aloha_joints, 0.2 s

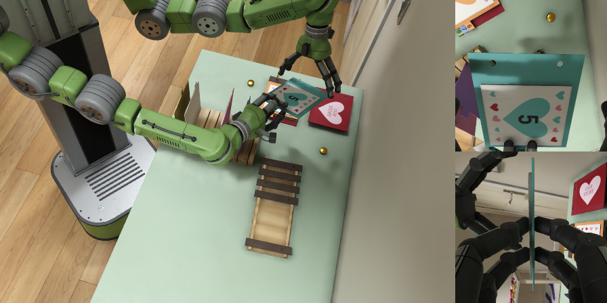R joints -33 47 24 18 101 -76 100, 550 376 266, -13 98 -18, 27 -14 -95, 0, tips 18 -6 146, 18 8 146, -18 8 146, -18 -6 146. L joints 40 24 70 27 80 -151 -141, 540 497 273, 26 -14 -95, 96 18 24, 126, tips 18 86 139, 18 -85 139, -18 -86 140, -18 86 139. Torso joints 687. Base. Camera 1019 -223 1219, -38 35 -85, 60 80 6
[0.705, 0.422, 1.219, 0.479, 1.394, -2.627, -2.454, 1.00, 0.018, 0.086, 0.139, 0.018, -0.085, 0.139, -0.018, -0.086, 0.140, -0.018, 0.086, 0.139, -0.579, 0.817, 0.419, 0.312, 1.757, -1.330, 1.753, 0.00, 0.018, -0.006, 0.146, 0.018, 0.008, 0.146, -0.018, 0.008, 0.146, -0.018, -0.006, 0.146, 0.687, 0.000, 0.000, 0.000]

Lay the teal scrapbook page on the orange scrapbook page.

[0.701, 0.387, 1.181, 0.532, 1.369, -2.585, -2.487, 1.00, 0.018, 0.085, 0.140, 0.018, -0.086, 0.139, -0.018, -0.084, 0.141, -0.018, 0.084, 0.141, -0.579, 0.818, 0.417, 0.312, 1.758, -1.329, 1.752, 0.00, 0.018, 0.015, 0.134, 0.018, -0.025, 0.123, -0.018, -0.026, 0.122, -0.018, 0.026, 0.125, 0.687, 0.000, 0.000, 0.000]
